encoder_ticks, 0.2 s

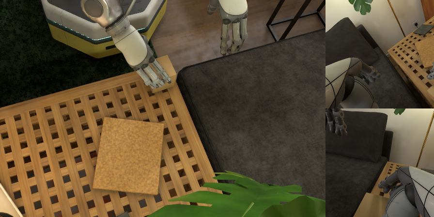R joints 25 20 -43 102 10 -56 66, 642 -9 89, 10 50 -86, 99 0 12, 88, tips 11 1 134, 25 108 136, 7 104 135, -11 104 131. L joints 55 46 -60 115 35 -85 75, 660 134 221, 0 0 -100, -100 0 0, 104, tips 9 10 133, 25 -112 135, 6 -113 135, -11 -113 131. Torso joints 465. Camera 1103 -248 973, -34 21 -91, 34 94 9
2328,2281,1557,3213,2167,1414,2804,88,11,1,134,25,108,136,7,104,135,-11,104,131,2677,2568,1367,3358,2446,1078,2897,104,9,10,133,25,-112,135,6,-113,135,-11,-113,131,465

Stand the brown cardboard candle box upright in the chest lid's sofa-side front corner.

2349,2320,1572,3295,2208,1343,2816,104,9,-11,133,25,112,135,7,113,135,-11,113,131,2677,2568,1367,3358,2446,1078,2897,104,9,10,133,25,-112,135,6,-113,135,-11,-113,131,464
